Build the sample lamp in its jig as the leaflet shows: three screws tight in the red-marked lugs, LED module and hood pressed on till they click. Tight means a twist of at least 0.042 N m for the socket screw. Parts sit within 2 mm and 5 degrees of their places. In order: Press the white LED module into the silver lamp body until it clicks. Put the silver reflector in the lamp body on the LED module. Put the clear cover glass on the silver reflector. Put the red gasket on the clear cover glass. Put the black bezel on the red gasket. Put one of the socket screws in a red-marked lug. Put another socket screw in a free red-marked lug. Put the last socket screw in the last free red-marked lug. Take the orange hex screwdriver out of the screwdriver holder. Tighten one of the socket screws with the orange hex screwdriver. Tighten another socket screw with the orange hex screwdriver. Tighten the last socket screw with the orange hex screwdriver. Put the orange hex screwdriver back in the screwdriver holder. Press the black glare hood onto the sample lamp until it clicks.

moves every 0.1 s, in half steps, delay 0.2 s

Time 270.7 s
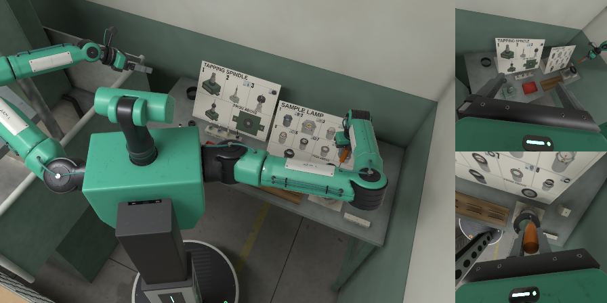C554 R610800464500600500599500517025e588720377 L412736526575559530554473420110e297691451

R496496498499390502500e501504503
R497496497499392502500
R497498497500392500500e501508498
R497498497500390500500
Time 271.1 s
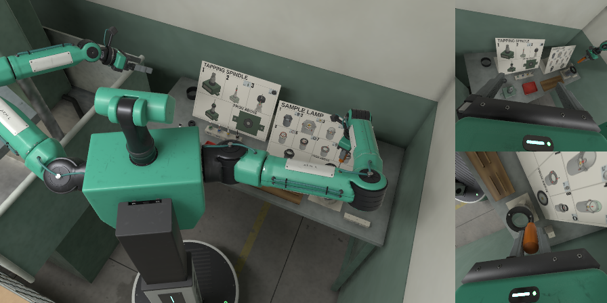C554 R610800464500600500555500584025e589721377 L412736526575559530554473420110e297691451

R497498497499392502500e501504503
R497496497499392502500
R497496497499392502500e501510498
R497496497500400500500
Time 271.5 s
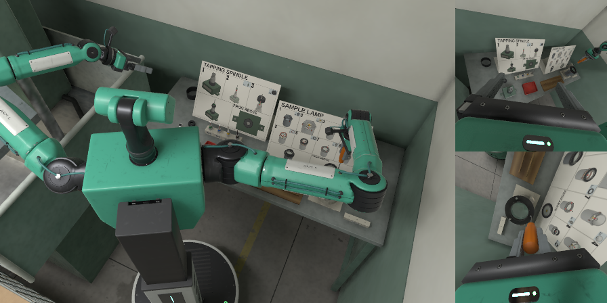C554 R609800464500600500476500597025e588722376 L412736526575559530554473420110e297691451

R499498497500438500500
R499498497500476500500
R499498497500496500500
hold
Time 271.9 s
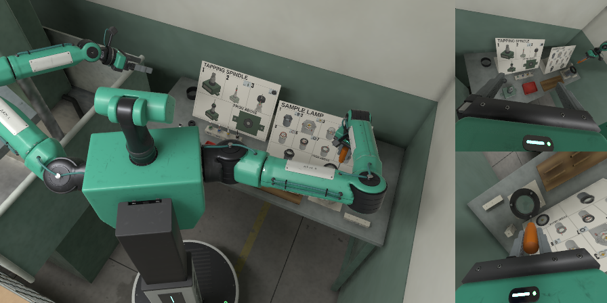C554 R609800464500600500426500567025e588722376 L412736526575559530554473420110e297691452

R497498497500502500500
R497504497500508500500
R497510497500522500500
R499506497501558498500e501502503
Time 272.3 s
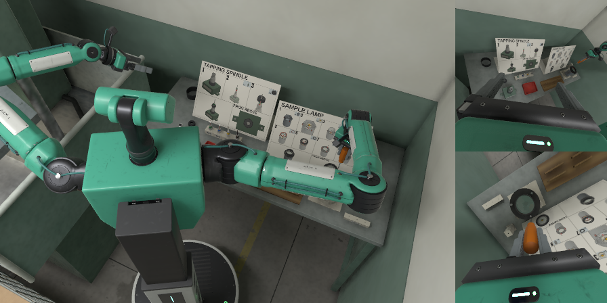C554 R609800464500600500426500568025e588722376 L412736526575559530554473420110e297691452

R499504497501592498500
R501504498500606500500e501500503
R501504498500610500500
R501504498501610498500e501500503
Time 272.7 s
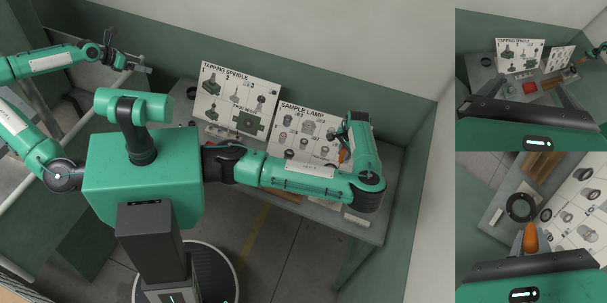C554 R609801464500600500468500595025e588722376 L412736526575559530554473420110e297691452

R501504498501610498500
R500504500501610498500
R500504500501610498500e503498510
R498504499501608498500
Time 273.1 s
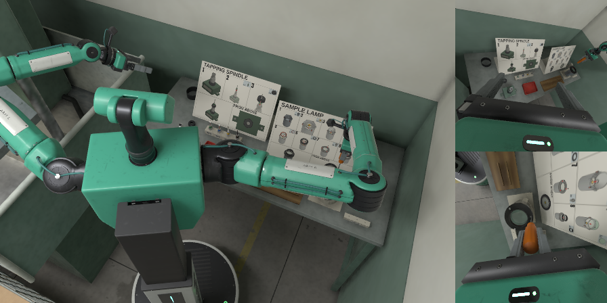C554 R610801464500600500548500588025e589722377 L412736526575559530554473420110e297691452

R498504499501610498500e501500503
R497504497503610499500
R498504495503608499500
R498504495502608501500e500498500
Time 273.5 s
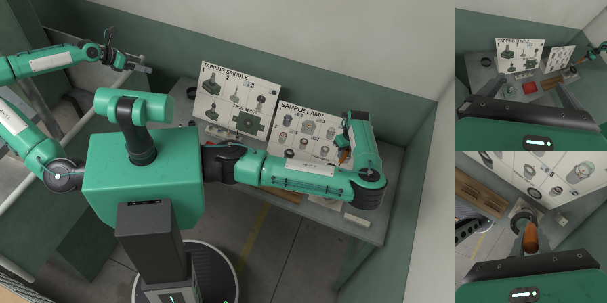C554 R610801464500600500597500524025e589721378 L412736526575559530554473420110e297691452

R498504495500610500500
R498504495500610500500e501502503
R500504496500610500500
R500504496500610500500
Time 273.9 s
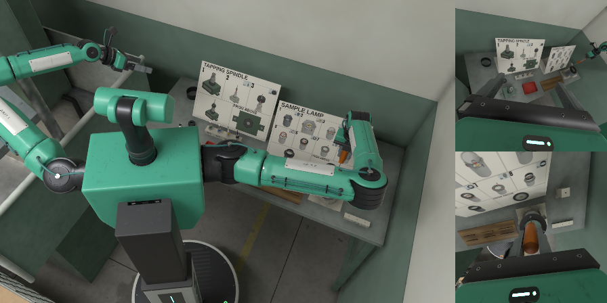C554 R610801464500600500584500445025e588720377 L412736526575559530554473420110e297690452

R500504496500610500500e501498503
R499504497501608498500
R498504499501610498500
R496504498501610498500e501496507
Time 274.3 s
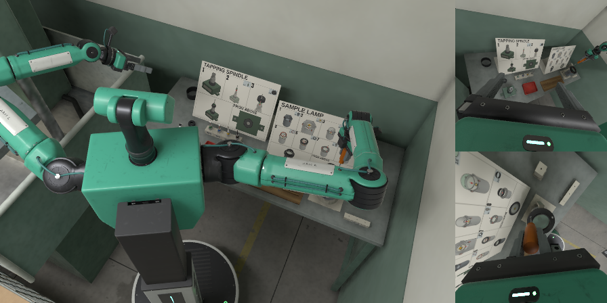C554 R610801464500600500517500401025e588719377 L412736526575559530554473420110e297691452

R496504498501610498500
R496504498501610498500
R497504497503608499500e500498504
R497504497503610499500
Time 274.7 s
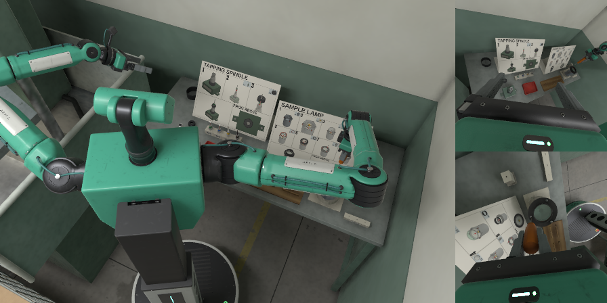C554 R610801464500600500439500421025e588717378 L412736526575559530554473420110e297691452

R497504497501602498500e500498500
R498504499500564500500
R498504499500524500500
hold
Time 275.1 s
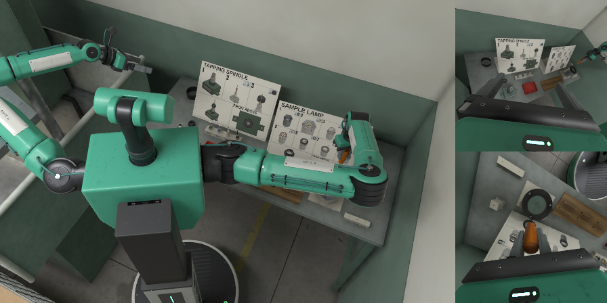C554 R609801464500600500401500484025e588716378 L412736526575559530554473420110e297691452

R499504497
R499502497
R499496497500492500500
R499490497500476500500
R499490497500442500500
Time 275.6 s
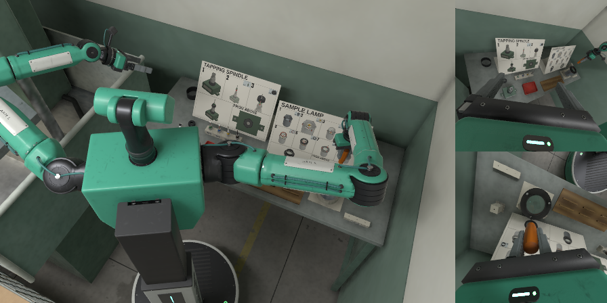C554 R609801464500600500401500489025e588716378 L412736526575559530554473420110e297691452

R499492497499410502500e502508501
R499494497499394502500e502512496
R498496499500392500500
R498500499500392500500e501506498
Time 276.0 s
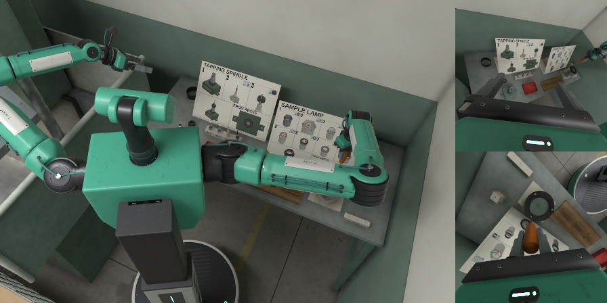C554 R610800463500600500414500449025e588717378 L412736526575559530554473420110e297691451

R498498499499392502500
R501496498499392502500e501508498
R499498497500392500500
R499498497500392500500e501504503
